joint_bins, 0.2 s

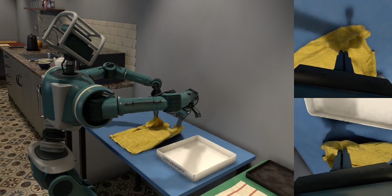R joints 96 32 -106 63 119 -71 -87, 591 -174 914, 0 35 -94, -92 -36 -14, 4. L joints 98 3 -115 52 -68 74 93, 586 26 898, 3 -2 -100, 74 -67 4, 2. Torso joints 357. Base. Camera -407 -1133 1507, 59 75 -31, 79 -60 5

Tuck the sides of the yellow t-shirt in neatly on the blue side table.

128 128 128 128 128 128 128 3 128 130 129 129 128 127 129 5 128 128 128 128
